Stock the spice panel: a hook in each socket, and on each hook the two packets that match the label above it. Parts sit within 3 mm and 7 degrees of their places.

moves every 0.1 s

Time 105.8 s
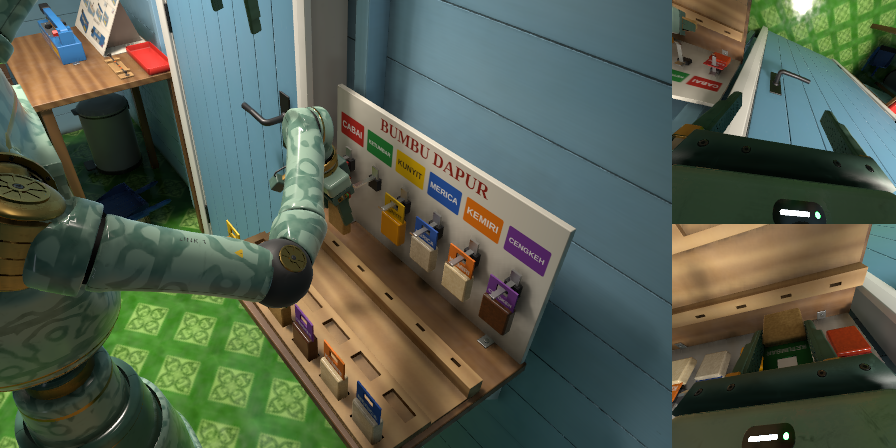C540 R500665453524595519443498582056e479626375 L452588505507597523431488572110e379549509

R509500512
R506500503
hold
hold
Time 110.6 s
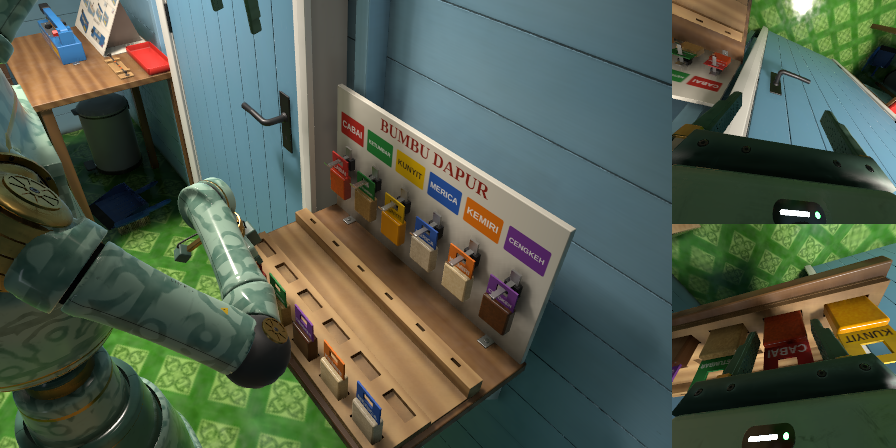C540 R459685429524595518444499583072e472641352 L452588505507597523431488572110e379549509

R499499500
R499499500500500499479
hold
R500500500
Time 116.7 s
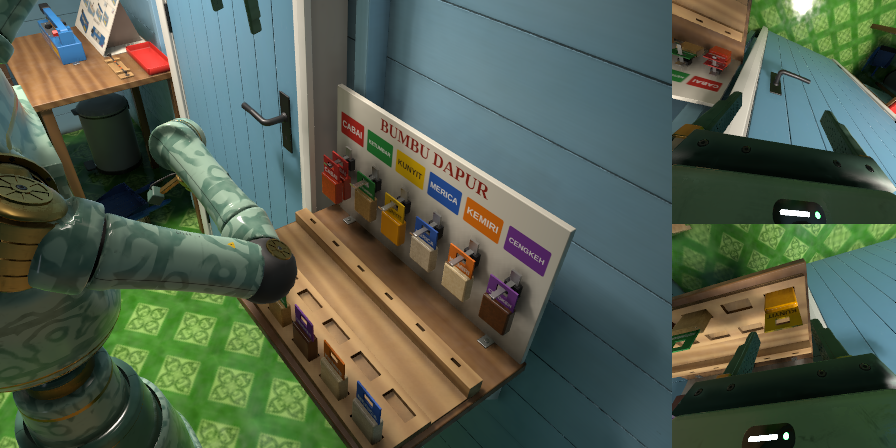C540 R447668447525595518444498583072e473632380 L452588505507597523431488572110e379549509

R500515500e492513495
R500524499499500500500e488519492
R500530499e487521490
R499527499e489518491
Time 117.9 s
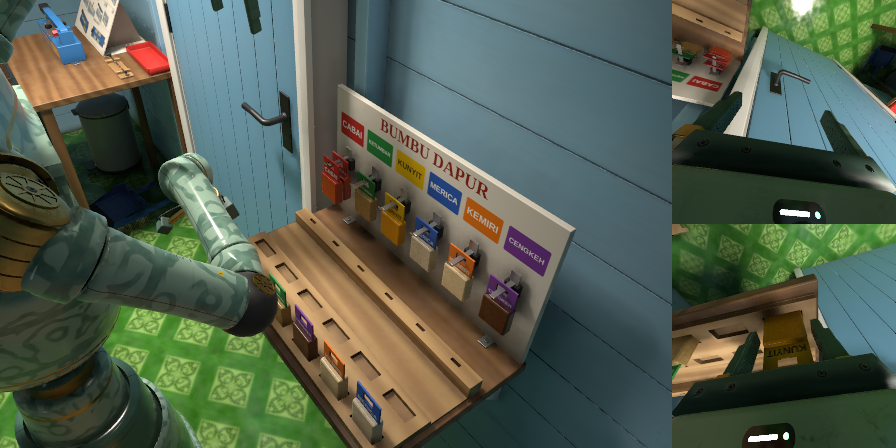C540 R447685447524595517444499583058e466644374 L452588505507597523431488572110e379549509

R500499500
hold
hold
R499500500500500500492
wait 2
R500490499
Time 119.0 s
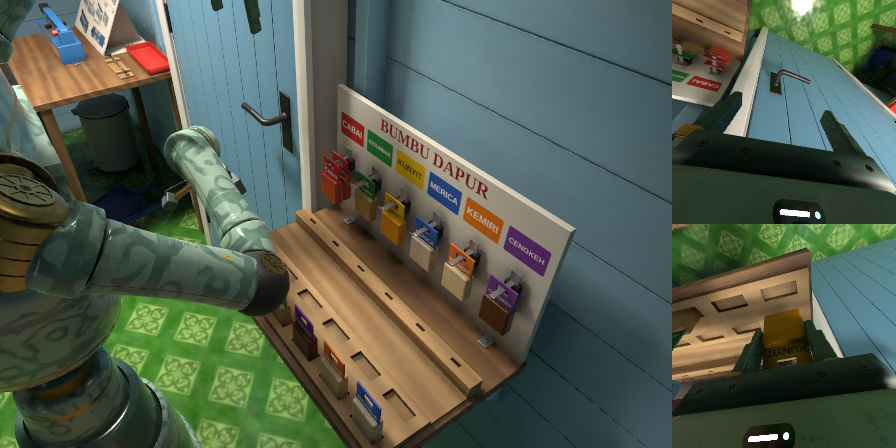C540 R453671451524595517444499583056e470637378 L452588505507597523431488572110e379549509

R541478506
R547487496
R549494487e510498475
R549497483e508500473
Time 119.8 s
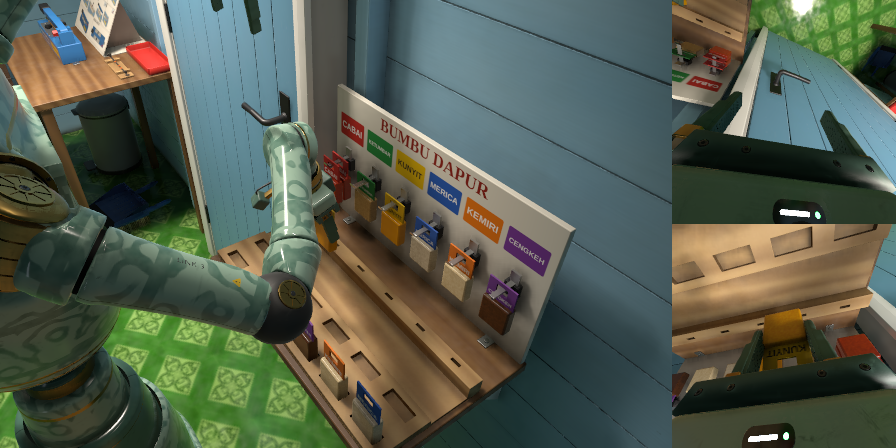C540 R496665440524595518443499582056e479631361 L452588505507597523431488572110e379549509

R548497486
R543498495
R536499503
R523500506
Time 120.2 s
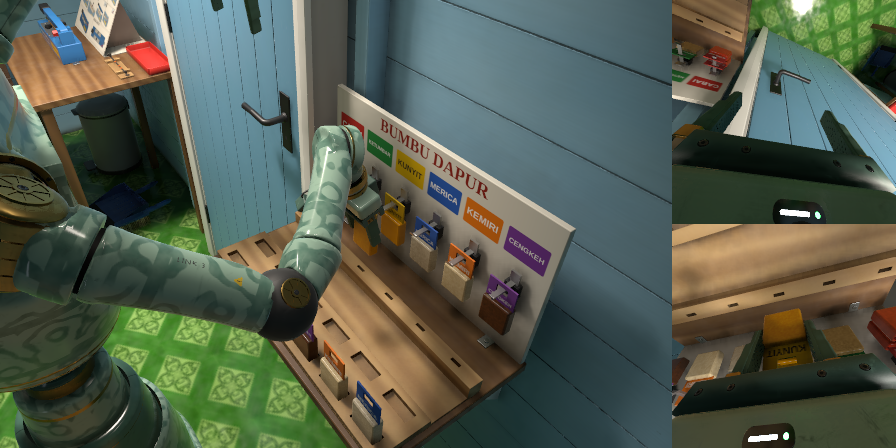C540 R514665439524595518443499582056e481628360 L452588505507597523431488572110e379549509

R513500506
R504499504
R500499501
hold
hold
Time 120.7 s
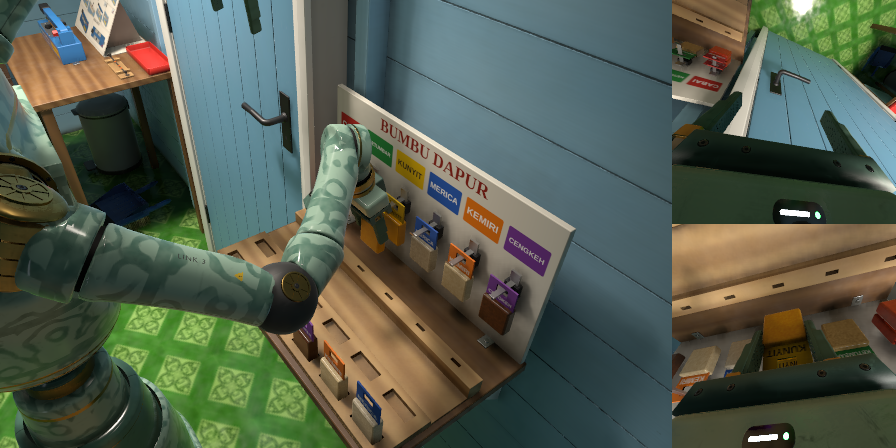C540 R516665440525595519443499582056e481627362 L452588505507597523431488572110e379549509

R505499505
R510499510
R512501511501500499500
R511503508502500497500
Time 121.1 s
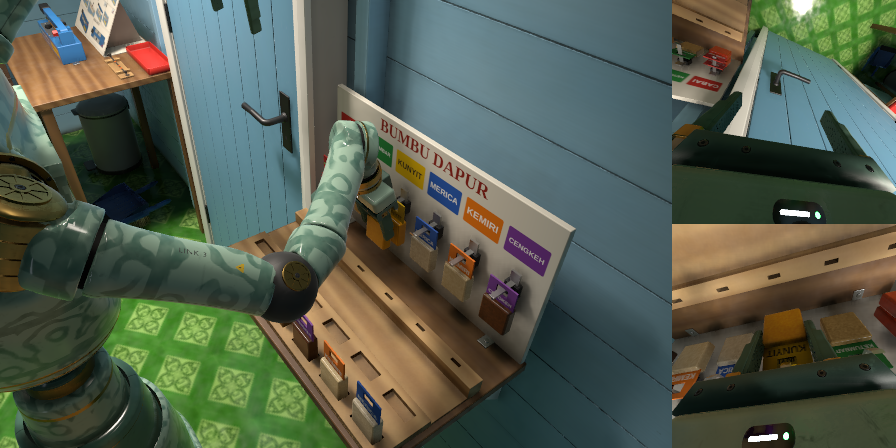C540 R520665444525595519443499582056e481626367 L452588505507597523431488572110e379549509

R507504505
R503505502
hold
hold
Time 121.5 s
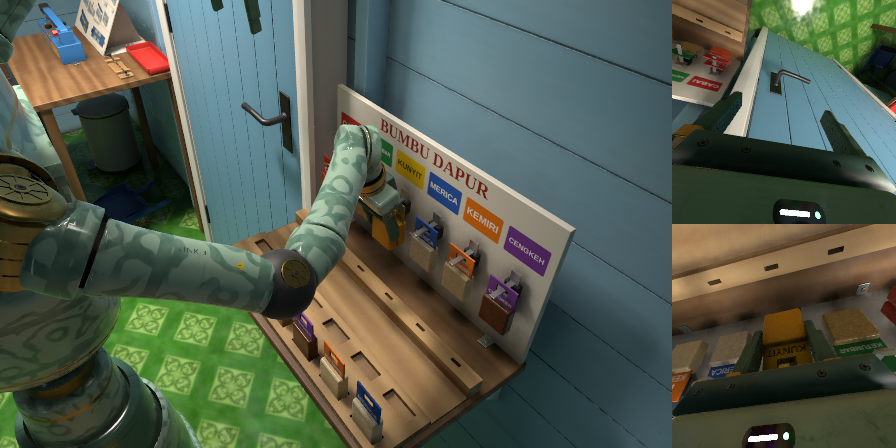C540 R522667445527594520443499582056e480627368 L452588505507597523431488572110e379549509

hold
R499500499500500500516
hold
R500500500
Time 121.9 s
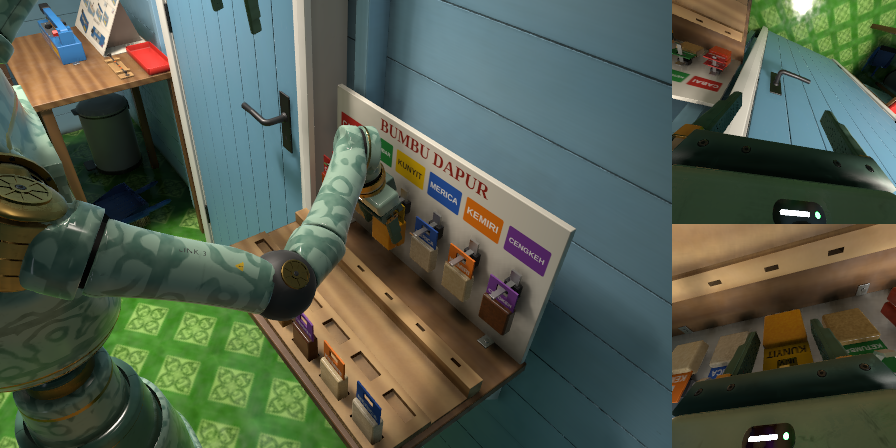C540 R522667445527594520443499582072e480627368 L452588505507597523431488572110e379549509

hold
R496499497
R488498492
R478498485
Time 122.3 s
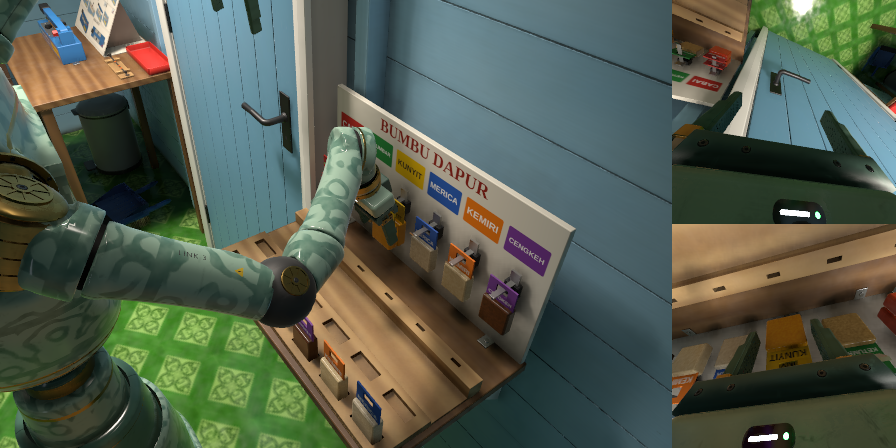C540 R520667443527594520443499582072e480628365 L452588506507597523431488572110e379549509

R468498477
R462499472
R459500471
R458500471499500502500
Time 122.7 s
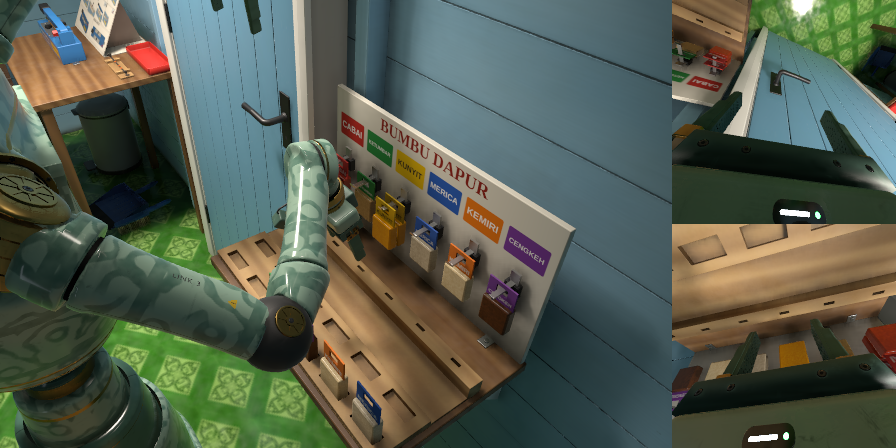C540 R501667431527594520443499582072e479631351 L452588505507597523431488572110e379549509

R457501470
R457501470499501502500
R457501470
R459501472
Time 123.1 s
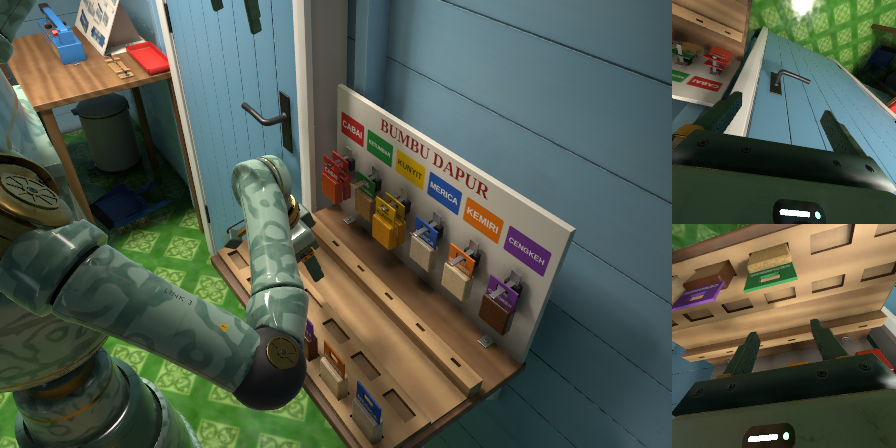C540 R483667418526595519444499583072e478631338 L452588505507597523431488572110e379549509

R464501475e495500483
R473501481e496501488
R482501488e498500494
R490500494499501501500e499499498
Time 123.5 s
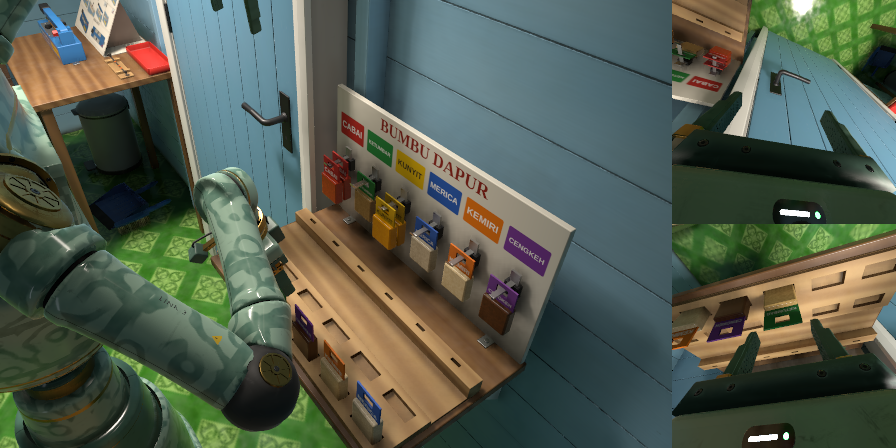C540 R472667411526595519444499583072e476631332 L452588505507597523431488572110e379549509

hold
R499500499
hold
hold
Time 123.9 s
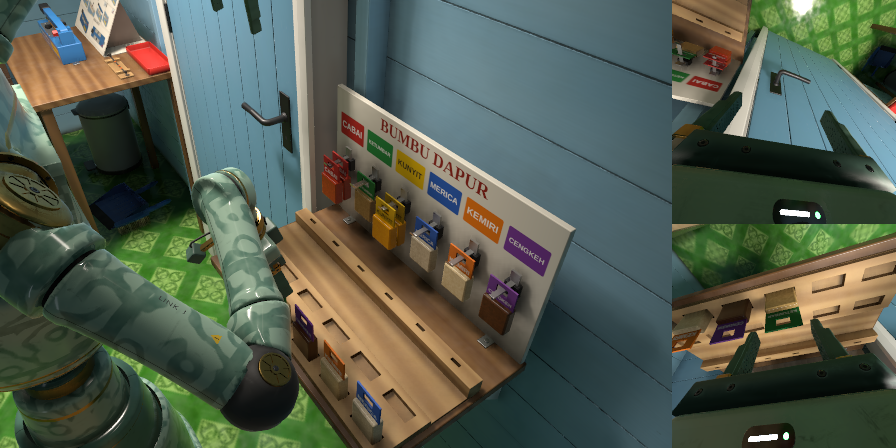C540 R472667410525595518444499583072e476630332 L452588505507597523431488572110e379549509

R500506500
R500514500
R499524500
R500531499500499500500
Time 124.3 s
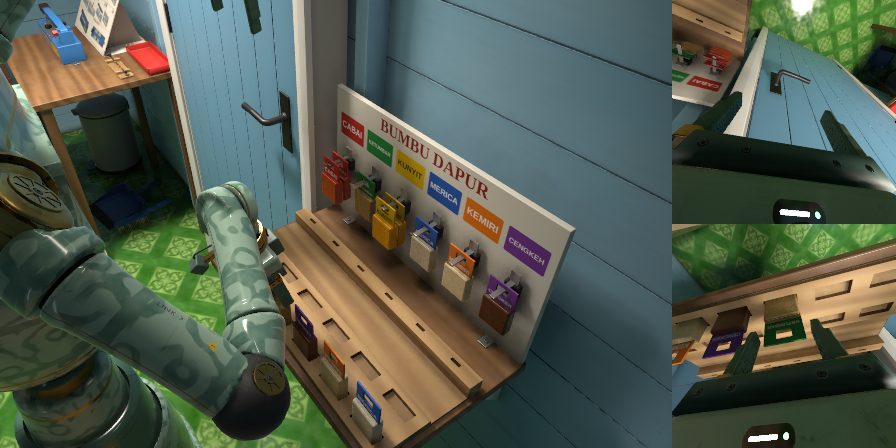C540 R472676410525595518444499583072e474634331 L452588505507597523431488572110e379549509

R500528499
R499521499
R499514499
R499508500
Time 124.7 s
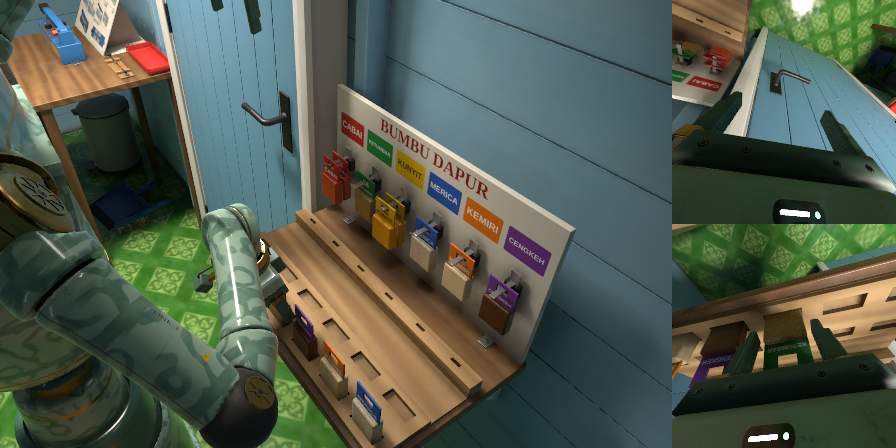C540 R472684410525595518444499583072e470638329 L452588505507597523431488572110e379549509

R499504500
hold
hold
R500499500500500500479
hold
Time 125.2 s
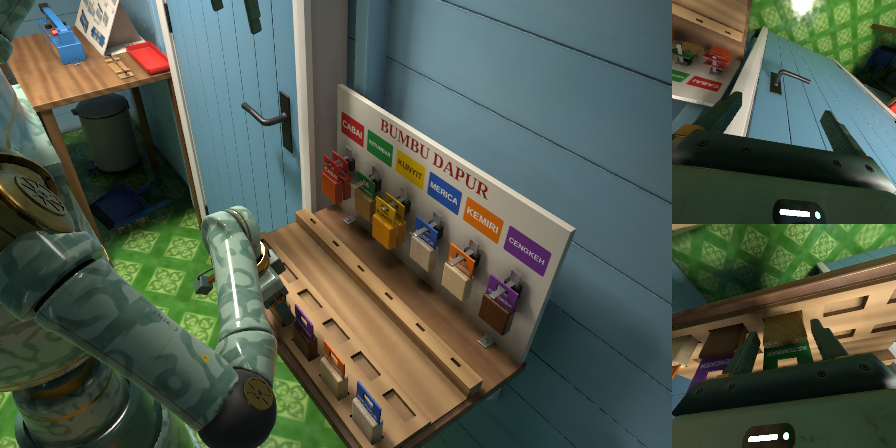C540 R472685410525595518444499583069e470638329 L452588505507597523431488572110e379549509

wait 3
R500500500500500500492
hold
hold
R500491500
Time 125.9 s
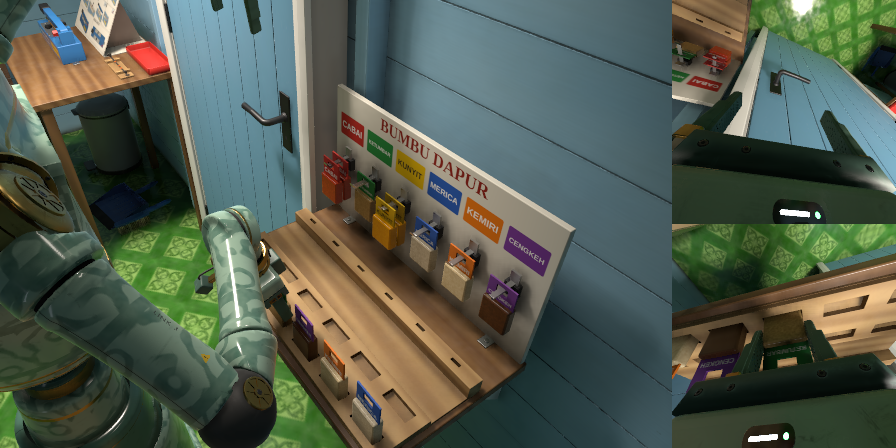C540 R472684410525595518444499583056e470638329 L452588505507597523431488572110e379549509

R501481501
R507472506
R516466513
R523469522
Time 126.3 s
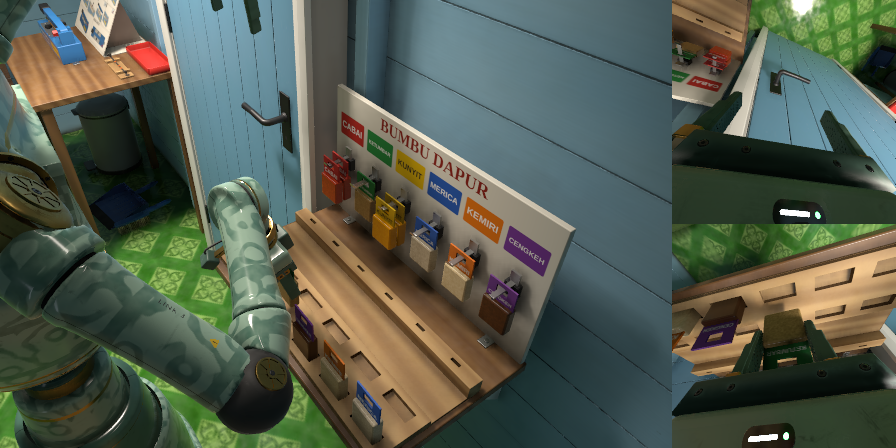C540 R477672414525595518444499583056e474633333 L452588505507597523431488572110e379549509

R526477531
R524486539
R520492544
R518495546e500503545
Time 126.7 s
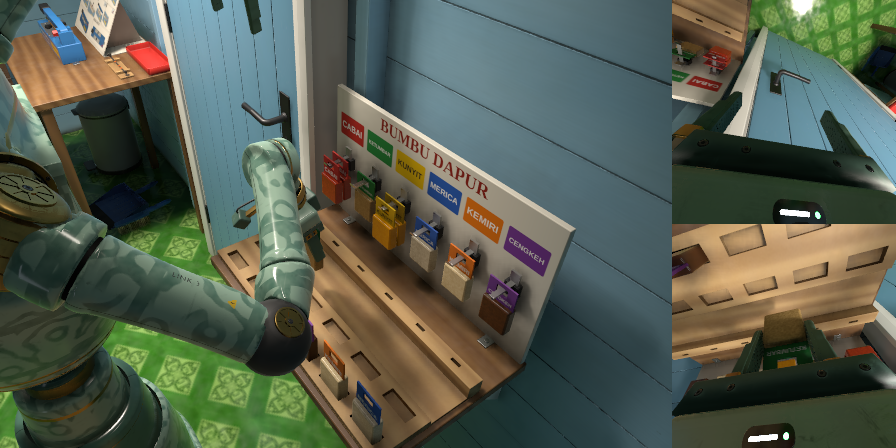C540 R487666429524595518444499583056e479631350 L452588505507597523431488572110e379549509

R517496546e497502545
R518496545501499500500e496498544
R519496544
R521498537
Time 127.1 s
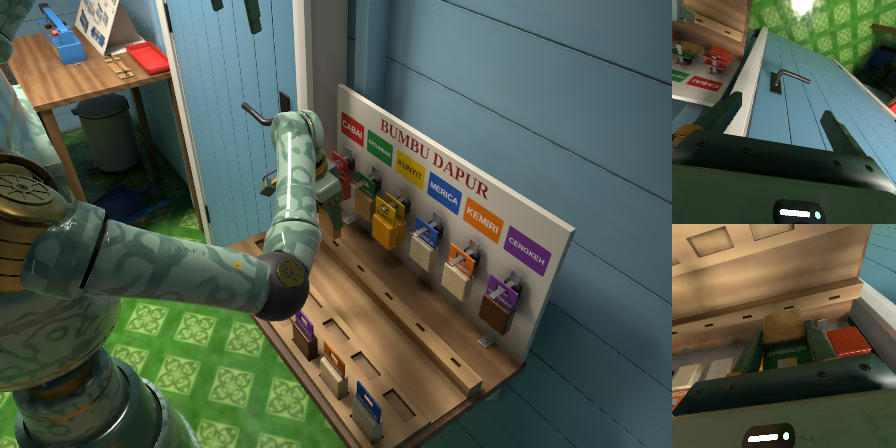C540 R496665452523596518443498582056e478630370 L452588505507597523431488572110e379549509

R521499527
R516500517
R510500509
R505500503500500499500
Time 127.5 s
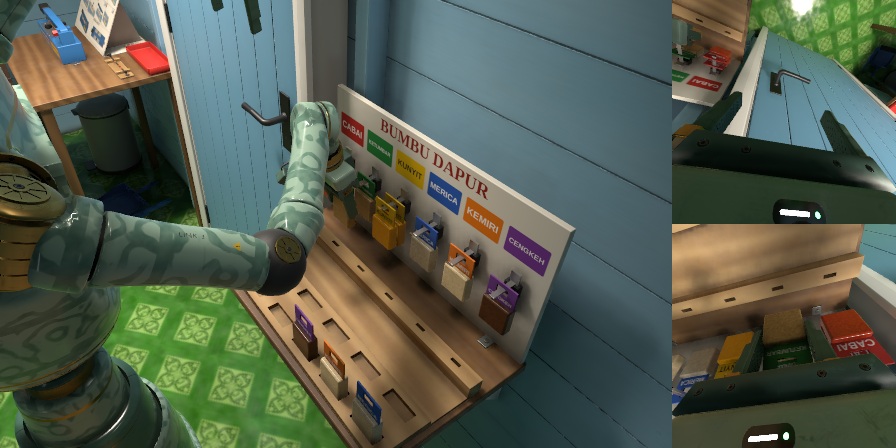C540 R503665459523595519443498582056e477627379 L452588505507597523431488572110e379549509

hold
hold
R506500503
R512500508501500499500
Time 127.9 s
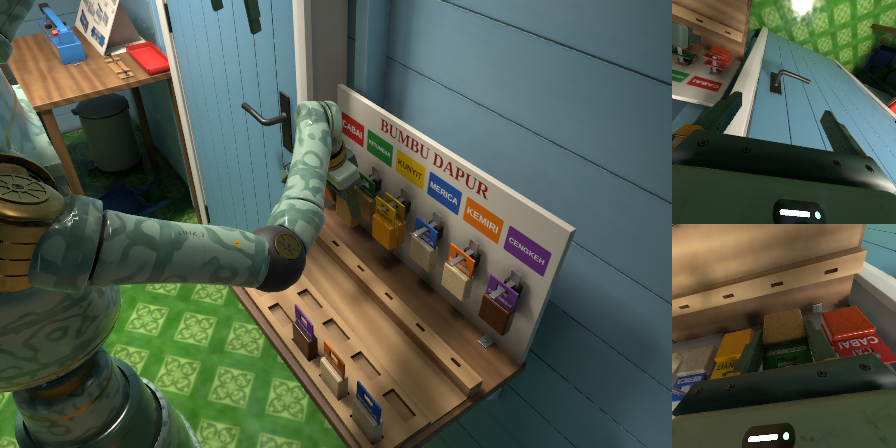C540 R505665460524595519443498582056e476627380 L452588505507597523431488572110e379549509

R513501509502500498500
R511504508502500497500
R507505504
R503505501
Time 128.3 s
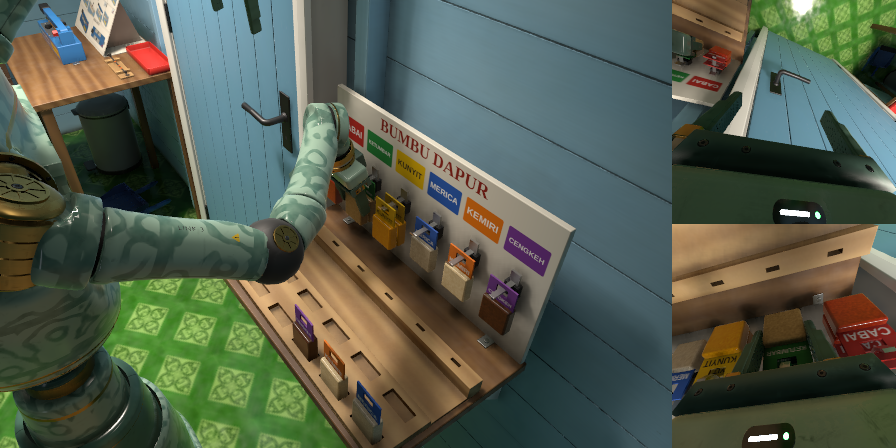C540 R509667463527594520443498582056e476626383 L452588505507597523431488572110e379549509

R500504500
hold
hold
R500500500500500500516
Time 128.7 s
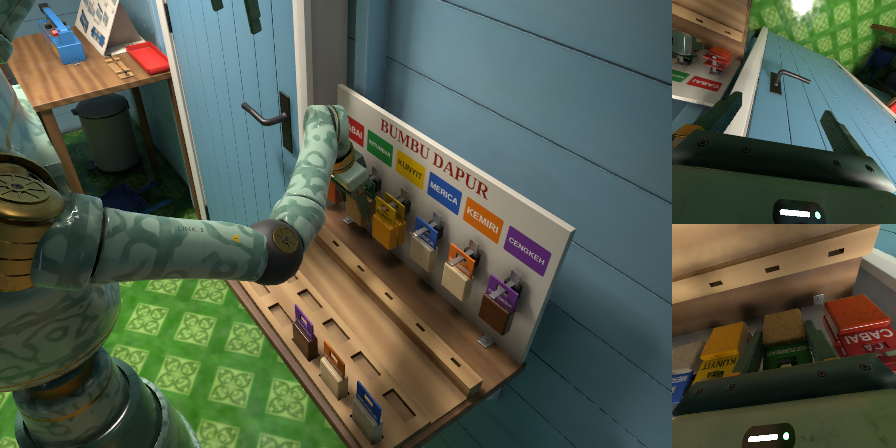C540 R509667463527594521443498582056e475626383 L452588505507597523431488572110e379549509

hold
hold
hold
R498499499
R491499494
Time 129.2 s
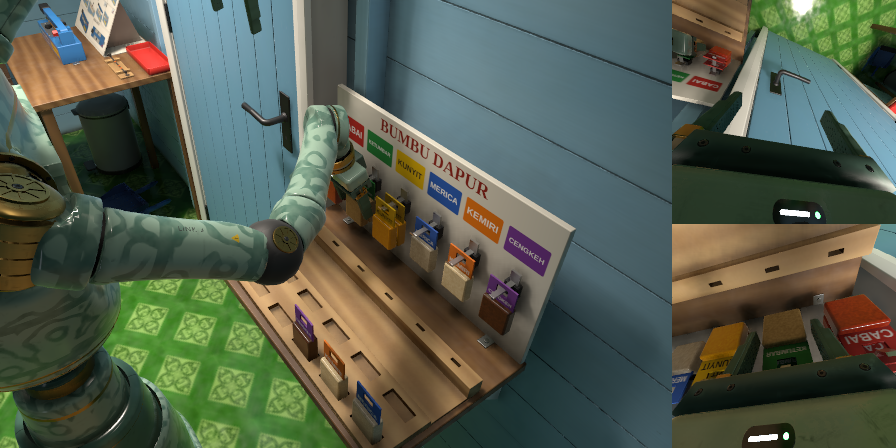C540 R509667463527594521443498582072e475626383 L452588505507597523431488572110e379549509

R483499486
R473498476
R467498467
R473499458
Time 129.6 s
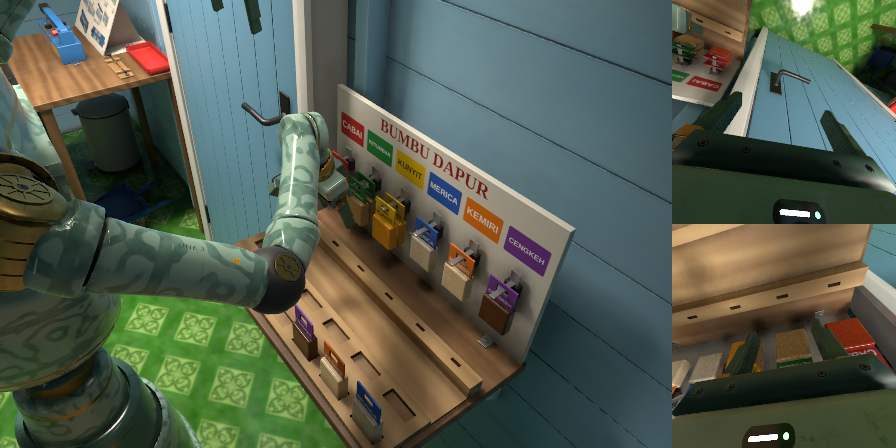C540 R498667453527594521443498582072e476631371 L452588505507597522431488572110e379549509

R482500450
R488501446499501502500
R490501445
R491500445
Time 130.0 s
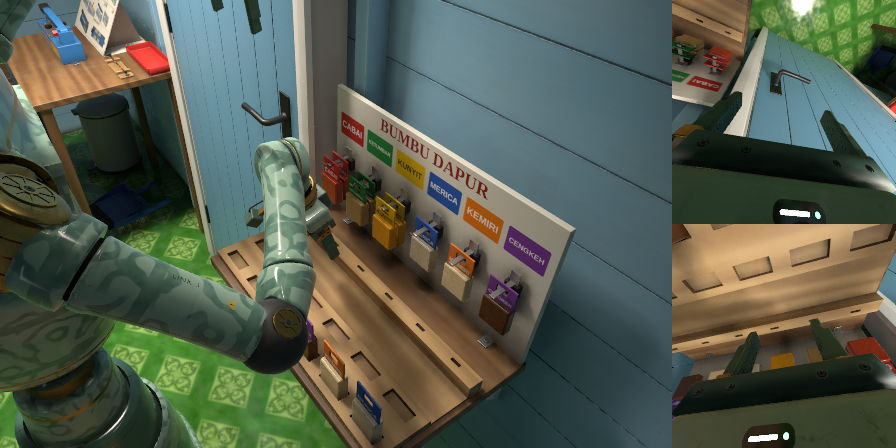C540 R491667430527594520444498583072e478633349 L452588505507597522431488572110e379549509

R491500445
R491501445498500501500
R491501446
R492501450
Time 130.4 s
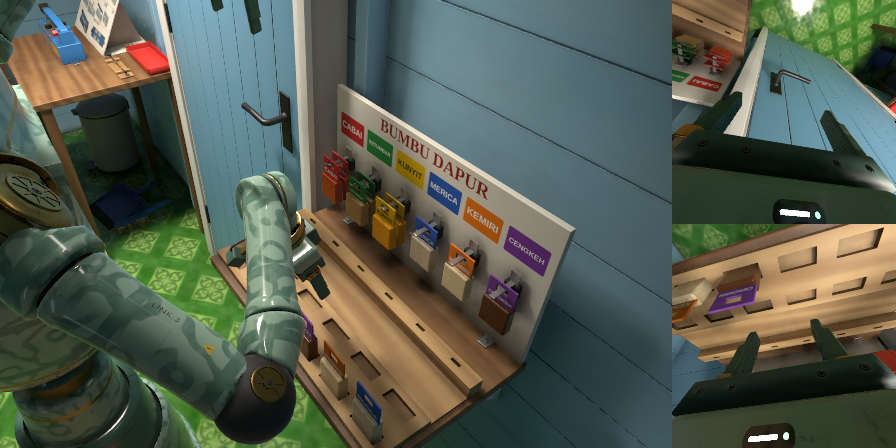C540 R487667406526595519443499582072e475628325 L452588505507597523431488572110e379549509

R493501456499501501500
R495500469
R497499482
R499500492
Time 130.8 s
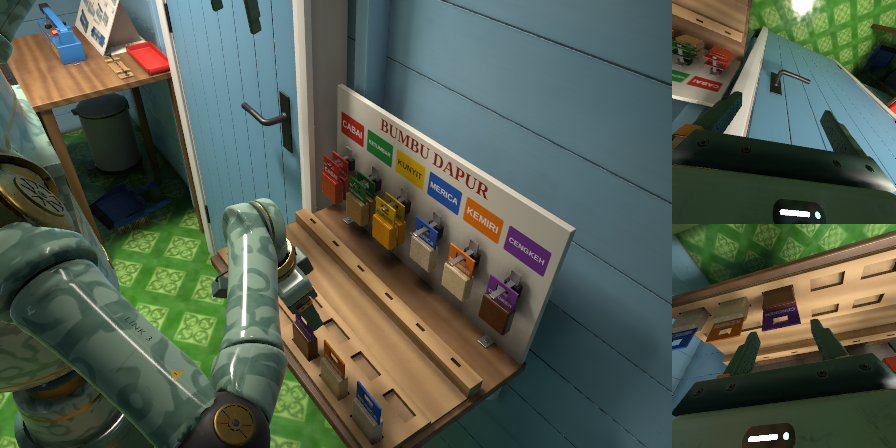C540 R485667393526595519444499583072e471620310 L452588505507597523431488572110e379549509

hold
hold
hold
R499506499
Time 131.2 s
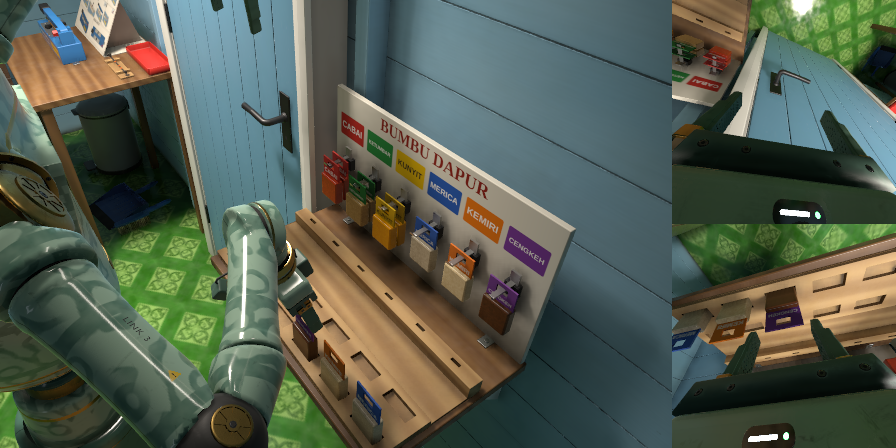C540 R485668392526595518444499583072e471619310 L452588505507597523431488572110e379549509

R499514499
R499524499
R499530500
R499527500
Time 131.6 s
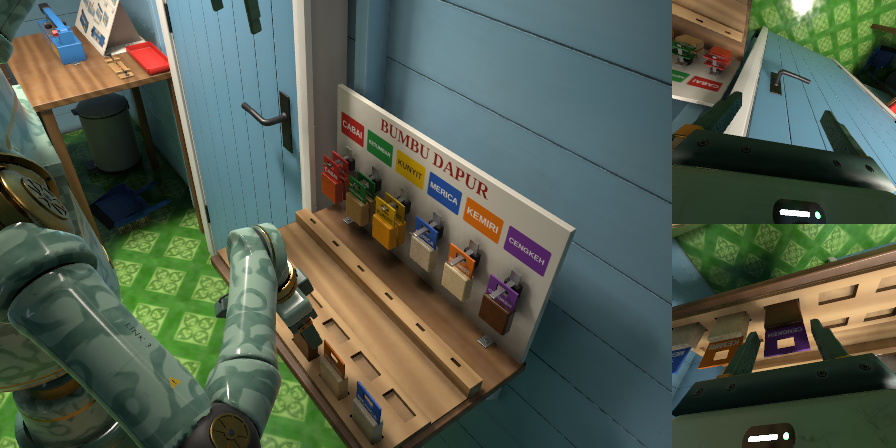C540 R485679392525595518444499583072e468623310 L452588505507597523431488572110e379549509

R499520499
R499514499
R499508500
R499504500500500501500
